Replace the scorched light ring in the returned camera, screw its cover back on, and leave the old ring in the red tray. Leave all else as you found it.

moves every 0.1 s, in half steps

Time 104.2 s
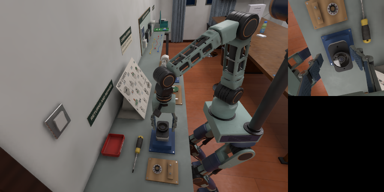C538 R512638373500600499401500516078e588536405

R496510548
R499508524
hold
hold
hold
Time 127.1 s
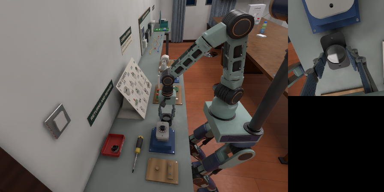C538 R521662414499600500401499513057e586536409

R491406468
R489402464
R487408458
R480430437
R475456413
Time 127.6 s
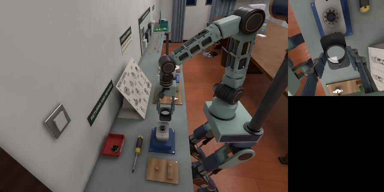C538 R517640400499600500401499513057e597534414

R473482401
R473498403
R479510421498500500500
R486516448
R493512474
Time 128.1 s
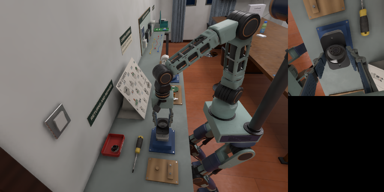C538 R512640380500600500401500513057e589536405

hold
hold
hold
hold
hold
R498506502500500494500
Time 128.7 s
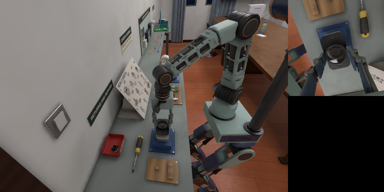C538 R512641380500600500401500513057e588536405

R496514502498500488500
R494516500496502488500
R494512500498500490500
R498510502500500494500
hold
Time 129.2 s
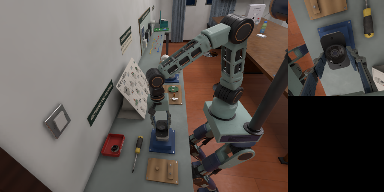C538 R510644380509600499401509513057e581538401

R502502500
R504500498
R504502498
R504502500500500502500
R502502500500500504500
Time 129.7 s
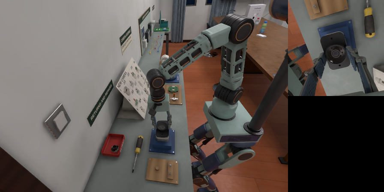C538 R511645380509600499401509513057e582538401

R502500500502500508500
R502502500502500510500
R502502500502500508500
R502504500500500506500
R500502500500500506521
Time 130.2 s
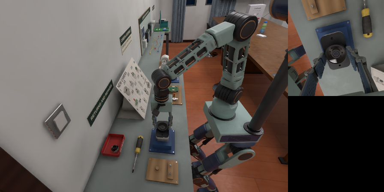C538 R512645380501600500401501513057e586537403

hold
hold
R500502500
hold
hold
hold
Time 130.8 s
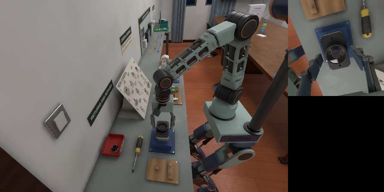C538 R512646380500600500401500513079e587536404

R500480500
R500462496500500500460
R503462474500500500460
R508474448502500500460
R512488424502502500460
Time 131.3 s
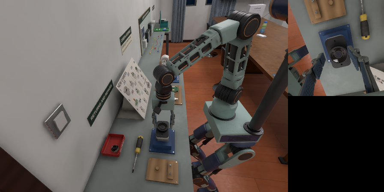C538 R512638374500600500401500514058e589536404

R515498412500504500462
R515510408
R513522410e483512455
R513544422
R510564438500502500500
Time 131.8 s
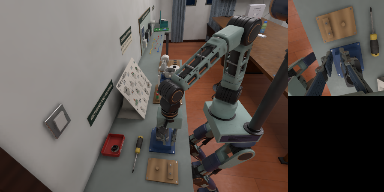C538 R516643351500600501401500515021e585539394

R508578450
R507580458498500500500
R505568474
R502552490
R500528498
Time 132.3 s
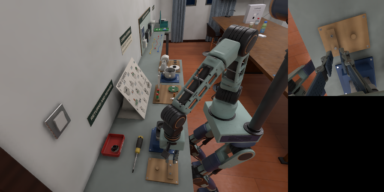C538 R518662342500600500401500516021e578544384

hold
hold
hold
R500514498
R500526498
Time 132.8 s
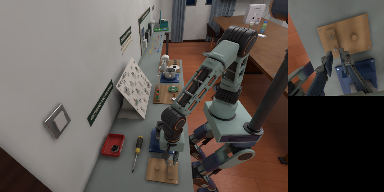C538 R518664342500600500401500516021e577544383

R500528500
R500522500
hold
R500504500
hold
